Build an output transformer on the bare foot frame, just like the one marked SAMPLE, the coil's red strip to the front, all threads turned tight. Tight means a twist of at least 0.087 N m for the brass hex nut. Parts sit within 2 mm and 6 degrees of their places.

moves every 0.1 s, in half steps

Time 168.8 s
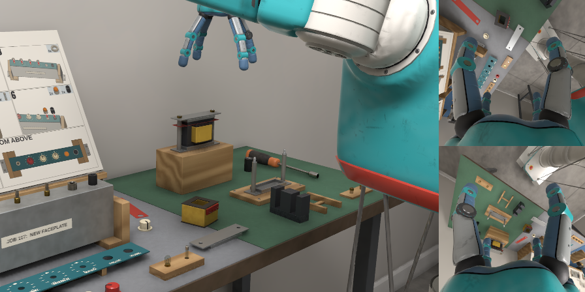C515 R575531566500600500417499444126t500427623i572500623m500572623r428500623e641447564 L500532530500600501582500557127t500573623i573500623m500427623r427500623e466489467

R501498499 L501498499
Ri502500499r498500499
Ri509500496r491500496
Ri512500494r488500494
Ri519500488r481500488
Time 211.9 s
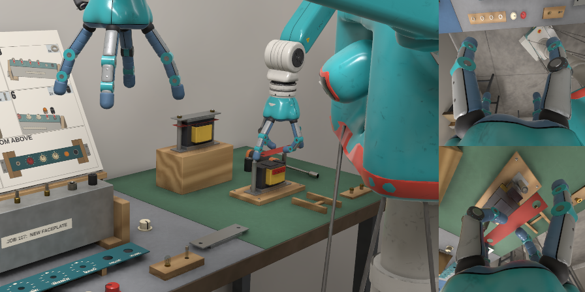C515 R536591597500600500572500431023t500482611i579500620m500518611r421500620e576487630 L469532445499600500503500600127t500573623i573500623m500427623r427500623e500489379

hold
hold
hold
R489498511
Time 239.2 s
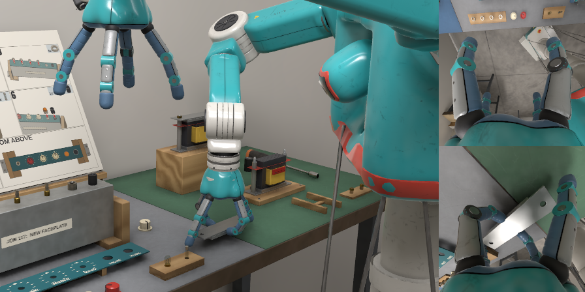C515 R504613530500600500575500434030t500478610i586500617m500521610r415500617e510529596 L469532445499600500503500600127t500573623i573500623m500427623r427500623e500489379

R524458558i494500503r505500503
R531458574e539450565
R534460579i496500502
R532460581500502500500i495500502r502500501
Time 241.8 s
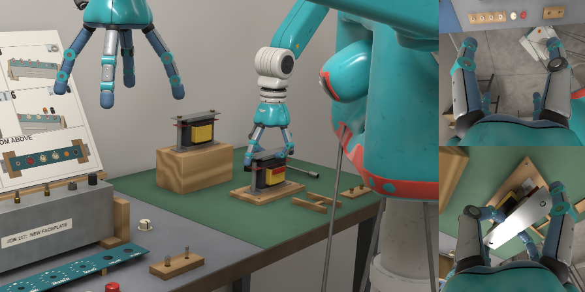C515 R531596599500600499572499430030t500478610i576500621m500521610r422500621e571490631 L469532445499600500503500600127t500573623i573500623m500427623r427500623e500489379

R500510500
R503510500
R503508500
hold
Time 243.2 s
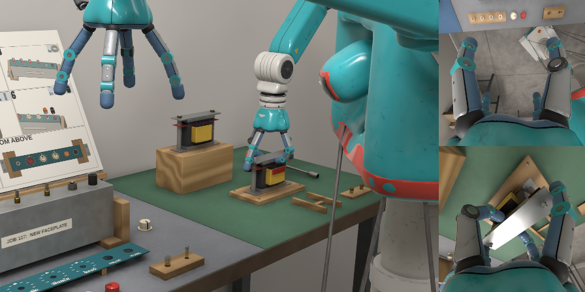C515 R531598599500600499572499430035t500476610i576500621m500524611r422500621e569492631 L469532445499600500503500600127t500573623i573500623m500427623r427500623e500489379

Ri510500495r491500494
Ri514500491r488500492
Ri511500493r489500492
Ri509500494r491500494
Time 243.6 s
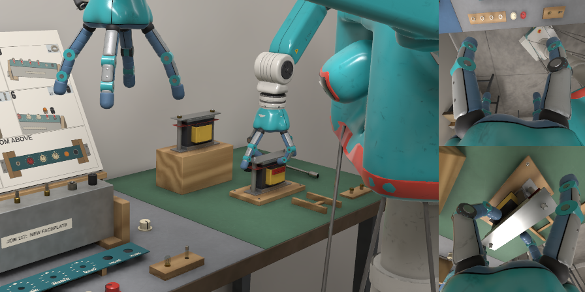C515 R531599599500600499572499430046t500470610i587500615m500530611r412500615e569492631 L469532445499600500503500600127t500573623i573500623m500427623r427500623e500489379

R501490499r494500495
R501478499i504500496r496500497
R500466500i503500498
R501460501
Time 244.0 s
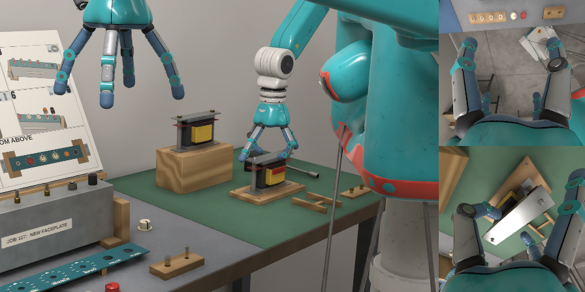C515 R531595599500600499571499430047t500470611i595500610m500530611r404500609e571490631 L469532445499600500503500600127t500573623i573500623m500427623r427500623e500489379

R501464501
R501472499
R501482499
hold
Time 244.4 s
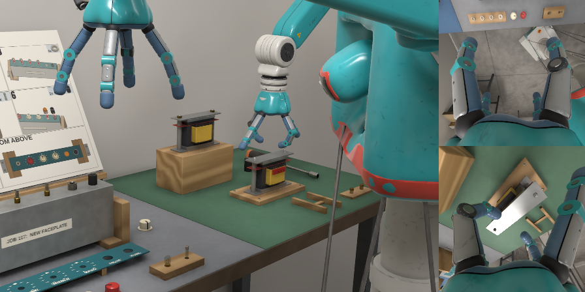C515 R531589599500600499572499430047t500470611i596500608m500530611r404500609e575486630 L469532445499600500503500600127t500573623i573500623m500427623r427500623e500489379

hold
R500498500
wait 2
B500500499
B499500492
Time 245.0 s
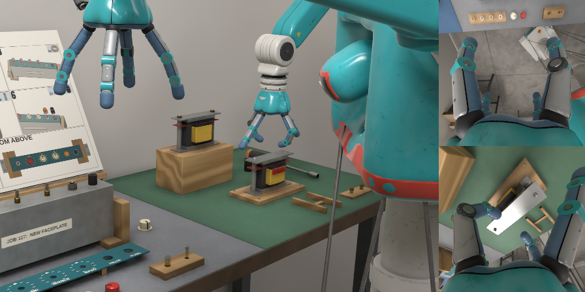C515 R531589599500600499572499430047t500470611i596500608m500530611r404500609e575486630 L469532445499600500503500600127t500573623i573500623m500427623r427500623e500489379

B496500479
B493500463
R507496501 L507496501 B491499450
R507498501 L503496503 B490498440
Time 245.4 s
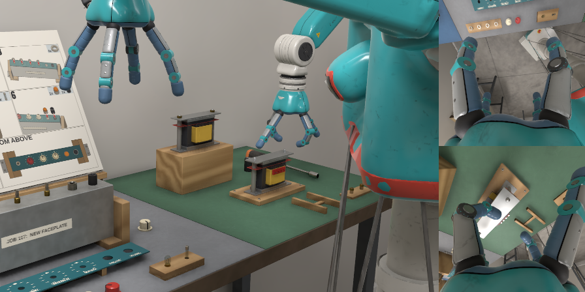C515 R544588602500600499565499424047t500470611i596500609m500530611r404500609e591486628 L469532454499600500512500599127t500573623i573500623m500427623r427500623e494489386

B489497430
B488496423
L503498500 B488494421
B488492422
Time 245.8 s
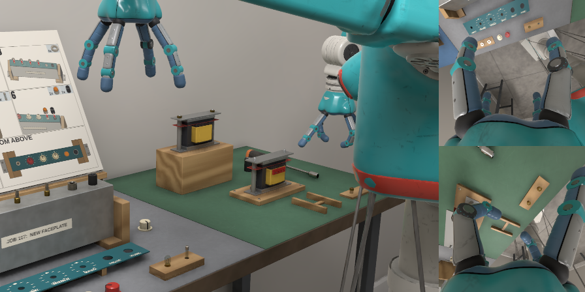C515 R568589604500600498552499414047t500470611i596500609m500530611r404500609e622486622 L469532471499600500528500596127t500573623i573500623m500427623r427500623e481489402

B489490426
R499498501 B490489433
B491487448
B493485465
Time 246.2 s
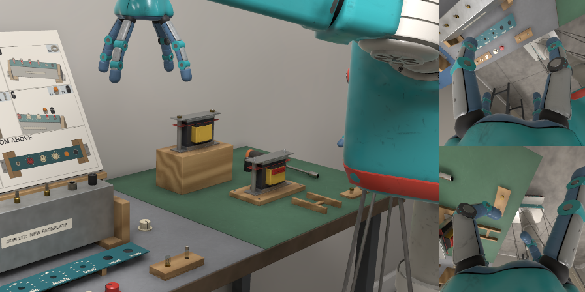C515 R594589603499600499535499406047t500470611i596500609m500530611r404500609e647486612 L472532490499600500545500589127t500573623i573500623m500427623r427500623e472489417

L500498497
R497498503
L499498499
hold
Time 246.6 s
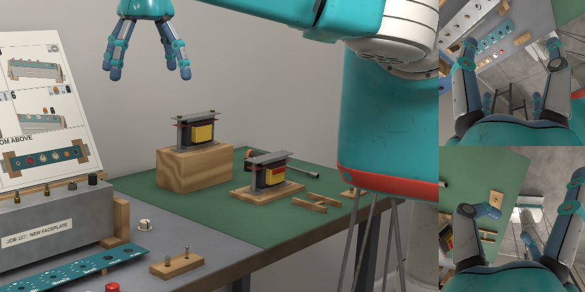C515 R597589603500600499532499405047t500470611i596500609m500530611r404500609e651486609 L472533493500600500549500587127t500573623i573500623m500427623r427500623e470489421

hold
R500498500
L500498500
hold
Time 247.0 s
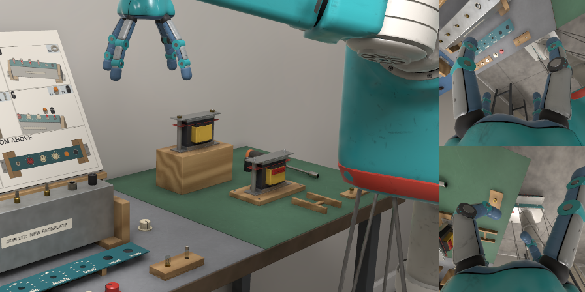C515 R597589603500600499532499405047t500470611i596500609m500530611r404500609e651486609 L472533493499600500548500587127t500573623i573500623m500427623r427500623e470489421

hold
hold
R492506497500470500500t500503500m500497500 B500500500
R482512496500440500500t500501501i499500501m500497499
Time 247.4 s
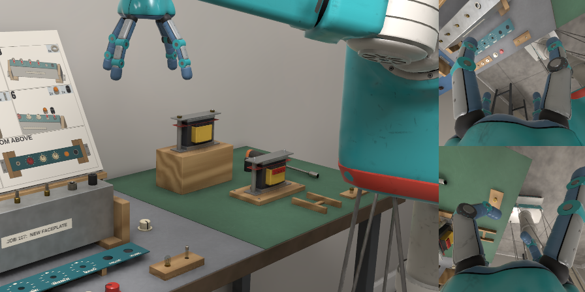C515 R596589603499600499540499408046t500471611i596500608m500530611r404500609e649487611 L472532493499600501548500588127t500573623i573500623m500427623r427500623e469489421

R473516499501428501500t500501500i500500499m500497500
R482516493501426501500t500506500i500500499m500496500
R486514491501426501500i501500499m500496501 L508494497
R480516494501426501500m500496500
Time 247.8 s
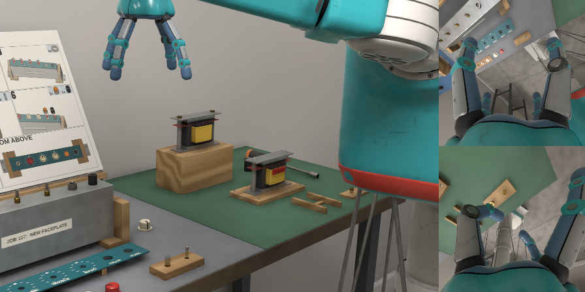C515 R591593601500600499583500444036t500476611i596500608m500526611r404500609e644491614 L473532493499600501548500588127t500573623i573500623m500427623r427500623e470489421

R475518497500424500500t500503500m500495500 L497500503
R476518496500424500500t500503500m500495500
R480516494500426500500m500495500
R480516494501426501500t500503500m500495500e467518513
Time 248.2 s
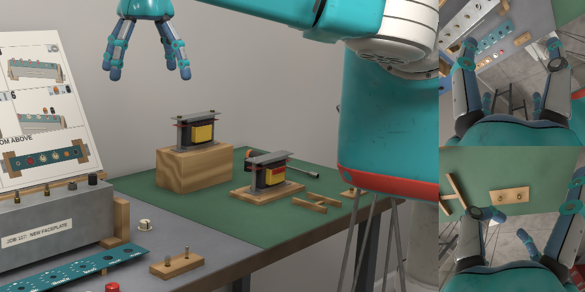C515 R587597601500600499600500491028t500479611i597500608m500521611r404500609e639496617 L472533494499600500549500587127t500573623i573500623m500427623r427500623e470489421

R476518496501424501500t500503500m500495500e462516513 L501496496
R475520497500424500500t500503500
R477522494500428500500t500500499i499500501m500498499
R483522494501436501500t500503498i497500503m500494497r501500501
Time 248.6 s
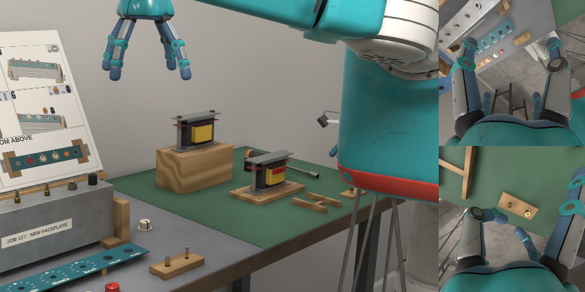C515 R581602600500600500585500552020t500483611i597500608m500516611r404500609e631500620 L472532493499600500549500587127t500573623i573500623m500427623r427500623e470489421

R487520496500452500500t500501500i500500501m500498499r500500499
R492516497500470500500t500503499i498500502m500495498r501500501
R496508499500484500500t500500502i501500499m500503502r499500499
Rt500500501m500503502r497500497
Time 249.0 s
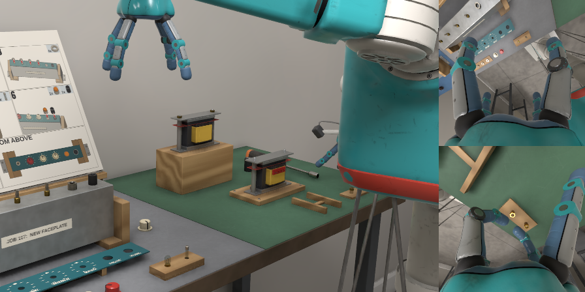C515 R579606599500600500569500573014t500485610i595500610m500512609r406500610e627503621 L472532493499600500549500587127t500573623i573500623m500427623r427500623e470489421

Rr498500498
Rr498500498
hold
hold
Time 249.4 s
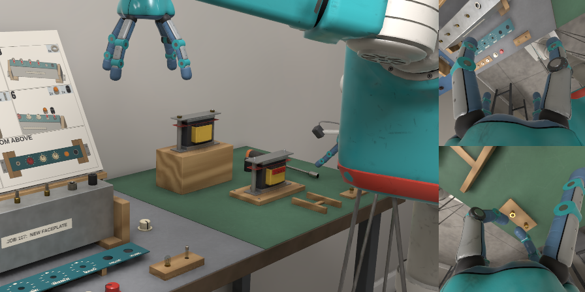C515 R579606599500600500569500573018t500484611i595500610m500515611r406500610e627503621 L472532493499600500549500587127t500573623i573500623m500427623r427500623e470489421

R503508500
R504520501500502503500
R503524500
R503522500
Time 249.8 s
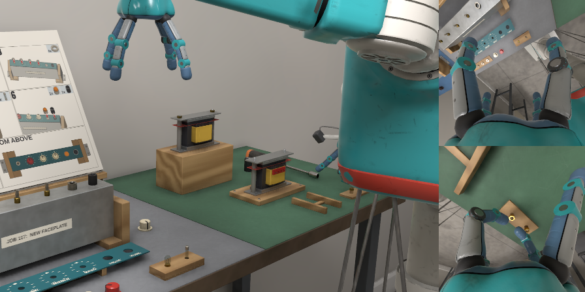C515 R579610600499600500569501572018t500484611i595500610m500515611r406500610e626505621 L472532493499600500549500587127t500573623i573500623m500427623r427500623e470489421

R501518501
R501512499
R501506499
hold
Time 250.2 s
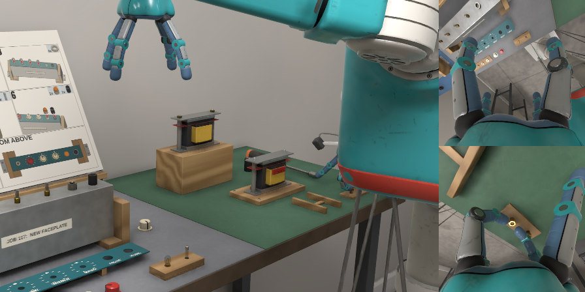C515 R579613600499600500569501572018t500484611i595500610m500515611r406500610e625508621 L472532493499600500549500587127t500573623i573500623m500427623r427500623e470489421

hold
Rt500504500m500496500r498500498
Rt500505500m500495500
Rm500495500
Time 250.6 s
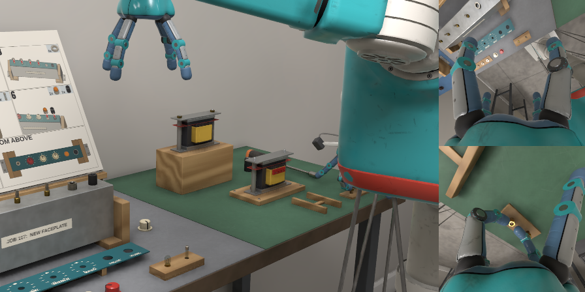C515 R579614600499600500569501572013t500487611i595500610m500513611r406500610e625508621 L472532493499600500549500587127t500573623i573500623m500427623r427500623e470489421

Rt500504500m500495500
Rt500504500m500495500
Rt500504500m500495500
Rt500500499m500499499
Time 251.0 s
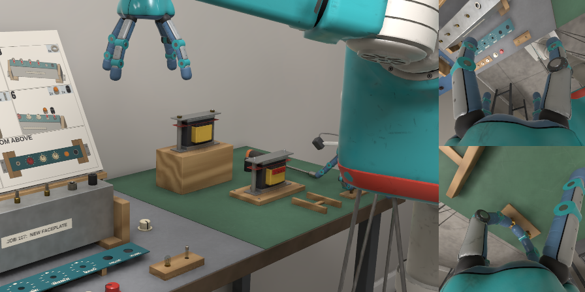C515 R579613600499600500569501572005t500491612i595500610m500509612r406500611e625508621 L472532493499600500549500587127t500573623i573500623m500427623r427500623e470489421

Rt500502498i499500500m500497497r499500499
Ri498500501r501500500
Ri498500501m500496498r501500501
R501498499
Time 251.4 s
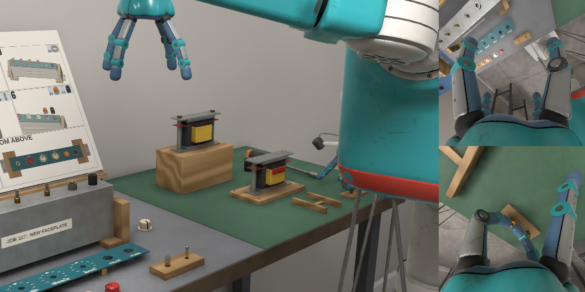C515 R579613600499600500569501572005t500490611i591500613m500509611r409500613e625508621 L472532493499600500549500587127t500573623i573500623m500427623r427500623e470489421

hold
Ri502500498r500500499
R501496499
R501488499
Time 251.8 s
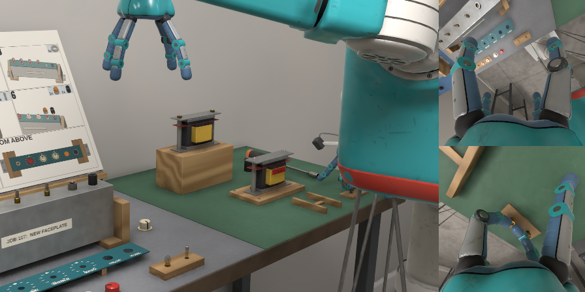C515 R579613600499600500569501572005t500490611i588500615m500509612r409500613e625508621 L472532493499600500549500587127t500573623i573500623m500427623r427500623e470489421

R500480500r503500502
R500470500r502500502
R500458500e507474496
R494442503500490500500e511464494
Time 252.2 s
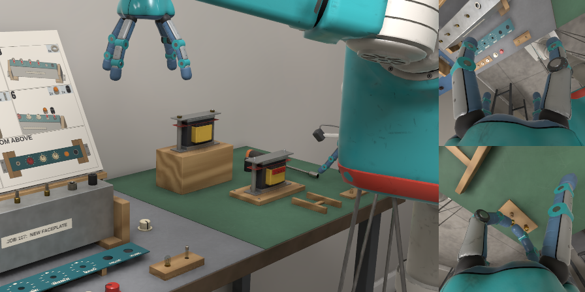C515 R579609600499600500569500572005t500490611i588500615m500509612r410500614e627503621 L472532493499600500549500587127t500573623i573500623m500427623r427500623e470489421

R486432503500474500500e514458494
R470438507501452499500
R459452510501434499500
R452464511500426500500
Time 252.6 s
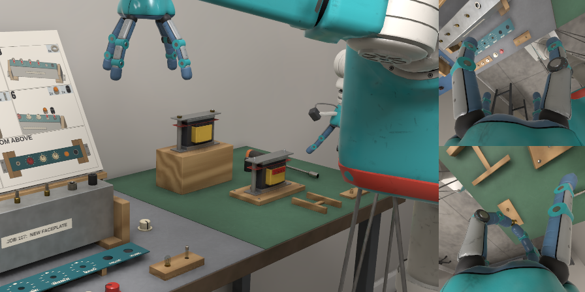C515 R574596601499600500548500588005t500490611i588500615m500509612r411500614e627497620 L472532493499600500549500587127t500573623i573500623m500427623r427500623e470489421

R452472511500426500500
R453474513500426500500
R453476513500424500500
R453478513500424500500
